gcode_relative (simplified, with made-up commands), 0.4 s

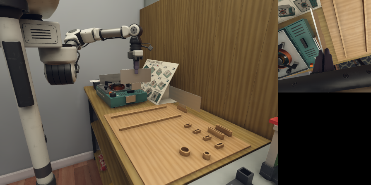R 637 38 1078, 1 -1 -100, -26 -97 1, 2. Base. Camera 139 -685 1217, 56 78 -29, 81 -58 1

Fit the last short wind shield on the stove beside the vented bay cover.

G91 G1 X-8.2 Y35.9 Z-29.4 A-0.3 B0.0 C6.5 S0.2
